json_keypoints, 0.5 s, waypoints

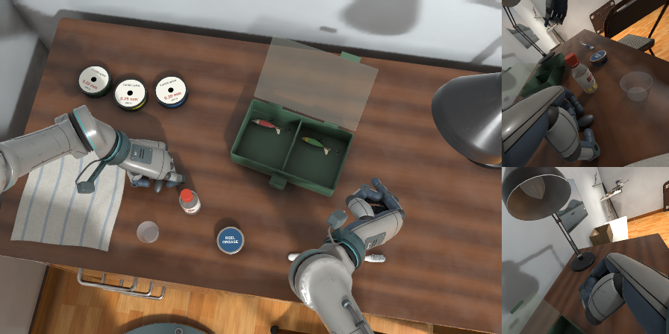R 612 -326 896, 85 23 -47, 21 -97 -9, 0, tips 22 45 80, 18 50 119, 6 36 86, -9 32 78, -20 32 71. L 539 71 728, -13 -3 -99, -26 97 0, 15, tips 17 -24 104, 17 -72 105, 6 -37 87, -9 -31 78, -19 -32 70. Camera 329 -195 1721, 29 9 -95, 29 -96 -1
{"right": {"points": [509.0, -353.8, 951.6, 609.5, -316.6, 896.7, 613.7, -336.1, 894.8], "thumb": [21.6, 44.8, 79.9], "index": [17.7, 49.5, 119.2], "middle": [6.3, 36.4, 86.4], "ring": [-8.8, 31.5, 77.8], "little": [-19.5, 32.3, 70.6]}, "left": {"points": [554.3, 74.6, 847.2, 534.6, 88.1, 728.3, 543.8, 54.0, 728.2], "thumb": [16.8, -23.8, 104.1], "index": [17.0, -71.6, 105.1], "middle": [6.2, -36.6, 87.0], "ring": [-8.8, -31.3, 78.3], "little": [-18.6, -32.3, 70.5]}}

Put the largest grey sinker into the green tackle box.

{"right": {"points": [509.1, -353.2, 951.5, 609.7, -316.1, 896.7, 613.9, -335.6, 894.8], "thumb": [21.0, 44.8, 79.8], "index": [17.6, 49.1, 119.4], "middle": [6.2, 36.4, 87.3], "ring": [-8.7, 30.8, 77.8], "little": [-19.3, 32.1, 71.1]}, "left": {"points": [554.7, 75.0, 844.5, 535.5, 84.7, 725.6, 543.0, 57.3, 725.5], "thumb": [17.8, -28.8, 104.1], "index": [18.1, -67.4, 105.8], "middle": [6.2, -36.7, 87.2], "ring": [-8.8, -31.2, 77.9], "little": [-18.2, -32.4, 70.9]}}
